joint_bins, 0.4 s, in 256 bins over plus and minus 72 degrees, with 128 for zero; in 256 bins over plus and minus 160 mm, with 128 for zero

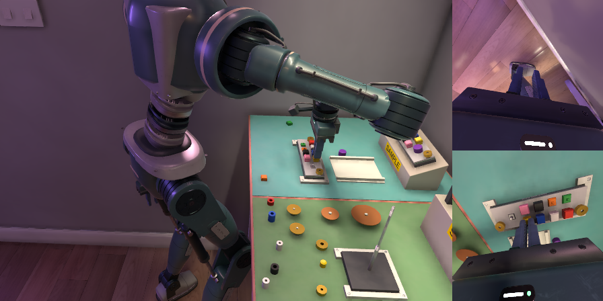R joints 71 58 -99 123 -113 75 -75, 340 -217 851, 0 0 -100, 57 82 0, 5. L joints 6 2 147 27 164 23 139, -8 320 403, -2 -1 -100, 100 1 -2, 21. Torso joints 429. Base. Camera -357 -784 1454, 45 69 -57, 84 -54 1

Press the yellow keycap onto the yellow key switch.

133 118 133 126 135 136 131 66 127 129 128 126 127 127 129 48 129 128 128 128
